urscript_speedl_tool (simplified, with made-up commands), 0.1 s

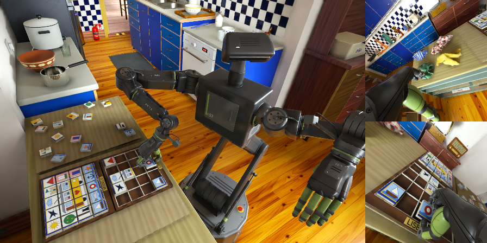R -116 777 656, 0 100 1, -87 0 -49, 27, tips 16 19 107, 16 76 108, 6 45 63, -10 43 56, -22 42 51. L 346 503 321, 0 100 0, 68 0 73, 96, tips 15 12 123, 21 -106 124, 4 -106 125, -13 -107 122, -28 -104 102. Base. Camera 813, 3 62 78, 100 -4 0

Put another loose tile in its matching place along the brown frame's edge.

right: speedl(in_tool([-0.004, -0.004, 0.030, 0.00, 0.00, 0.00]), a=5)
right: rq_move(224)
right: set_thumb([0.000, 0.000, 0.000])
right: set_index([0.000, 0.000, 0.000])
right: set_middle([0.000, 0.000, 0.000])
right: set_ring([0.000, 0.000, 0.000])
right: set_little([0.000, 0.000, 0.000])
left: speedl(in_tool([0.000, 0.000, 0.000, 0.00, 0.00, 0.00]), a=5)
left: rq_move(0)
left: set_thumb([0.000, 0.000, 0.000])
left: set_index([0.000, 0.000, 0.000])
left: set_middle([0.000, 0.000, 0.000])
left: set_ring([0.000, 0.000, 0.000])
left: set_little([0.000, 0.000, 0.000])
set_base([0.000, 0.000, 0.00])
